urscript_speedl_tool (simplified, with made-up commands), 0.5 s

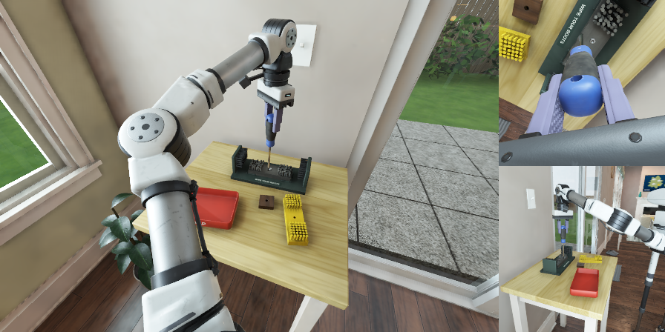R 68 279 548, 0 100 1, -48 -1 88, 32. Base. Head -14 38. Camera 503, 0 62 78, 100 0 0

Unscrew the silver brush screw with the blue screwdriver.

speedl(in_tool([-0.014, 0.017, 0.001, 0.01, 0.00, 1.99]), a=5)
rq_move(186)
set_base([0.000, 0.000, 0.000])
set_head([0.00, 0.00])
